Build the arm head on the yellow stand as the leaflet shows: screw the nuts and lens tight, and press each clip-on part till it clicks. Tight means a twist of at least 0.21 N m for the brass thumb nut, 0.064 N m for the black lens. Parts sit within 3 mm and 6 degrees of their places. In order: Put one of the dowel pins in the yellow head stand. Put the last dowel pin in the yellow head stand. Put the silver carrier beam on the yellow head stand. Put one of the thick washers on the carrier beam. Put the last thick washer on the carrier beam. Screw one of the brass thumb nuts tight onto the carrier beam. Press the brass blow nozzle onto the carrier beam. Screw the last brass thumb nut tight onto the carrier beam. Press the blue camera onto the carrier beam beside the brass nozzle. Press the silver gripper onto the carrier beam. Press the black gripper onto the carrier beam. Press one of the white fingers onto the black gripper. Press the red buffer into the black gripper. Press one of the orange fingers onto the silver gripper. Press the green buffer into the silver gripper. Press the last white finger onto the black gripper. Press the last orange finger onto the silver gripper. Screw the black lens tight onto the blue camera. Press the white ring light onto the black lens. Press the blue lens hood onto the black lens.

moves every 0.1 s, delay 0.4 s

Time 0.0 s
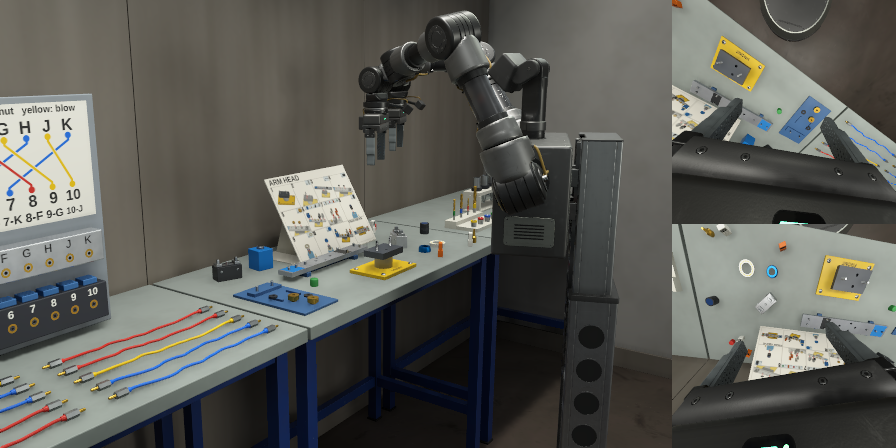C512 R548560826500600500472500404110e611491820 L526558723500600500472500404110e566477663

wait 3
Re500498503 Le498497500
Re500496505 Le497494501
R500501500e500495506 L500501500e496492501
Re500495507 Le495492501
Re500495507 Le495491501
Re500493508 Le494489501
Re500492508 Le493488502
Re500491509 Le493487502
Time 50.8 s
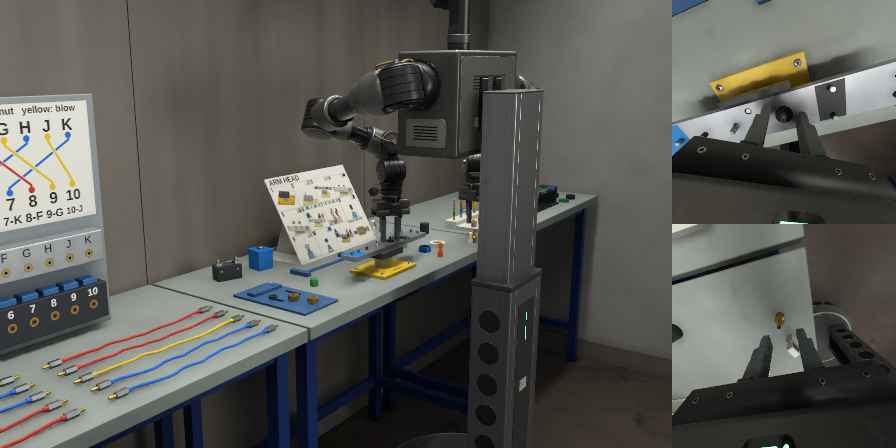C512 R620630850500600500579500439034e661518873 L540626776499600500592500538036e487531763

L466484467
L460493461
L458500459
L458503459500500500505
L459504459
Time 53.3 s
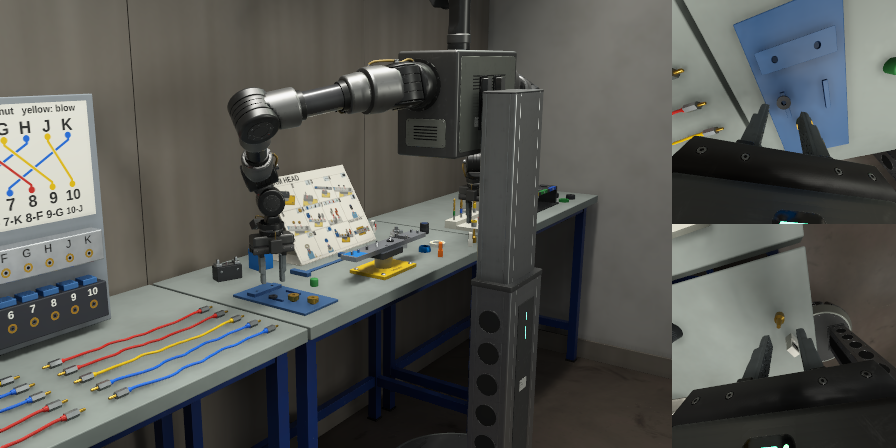C512 R620630850500600500579500439034e661518873 L455634695500600500593500538041e452521652

L500511499
L500517500
L501519501
L501516501e502514503
L500511500e504513498
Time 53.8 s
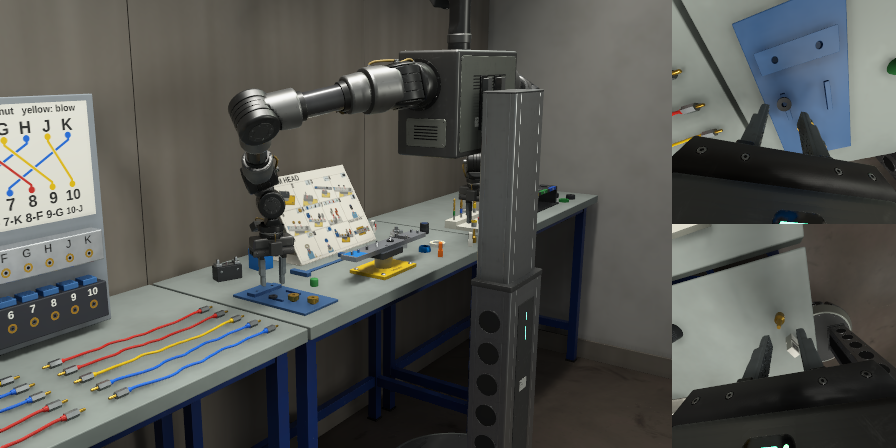C512 R620630850500600500579500439034e661518873 L455637695500600500593500538041e452523652

L500505499e502506499
Le501502499
hold
L500500500500500500460
hold
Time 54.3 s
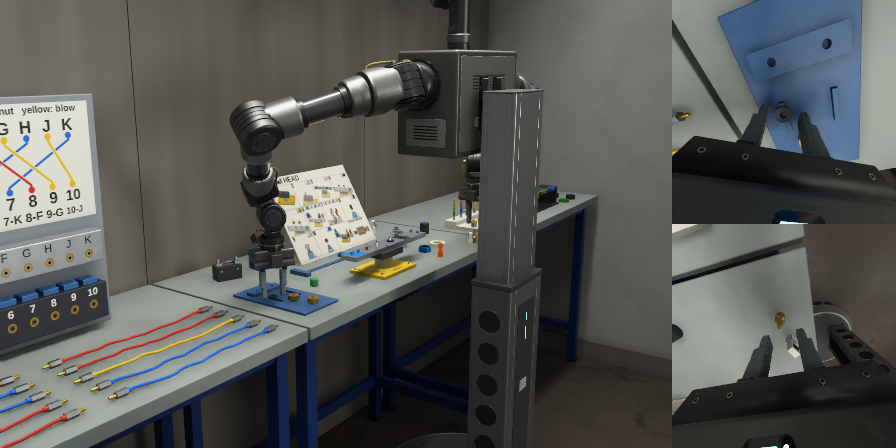C512 R620630850500600500579500439034e661518873 L455644695500600500593500538041e452528653

hold
hold
hold
hold
hold
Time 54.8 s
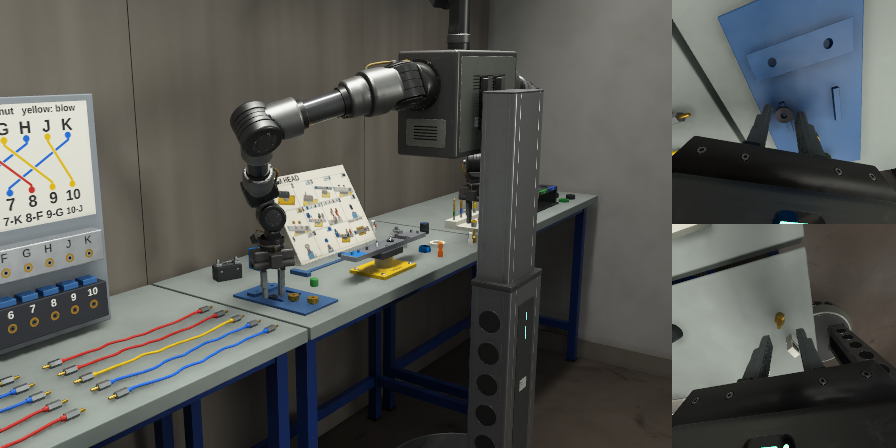C512 R620630850500600500579500439034e661518873 L455644695500600500593500538022e453528653

hold
L501493500
L503484502
L510473510
L519466519
L528467526
L535474532e488495531
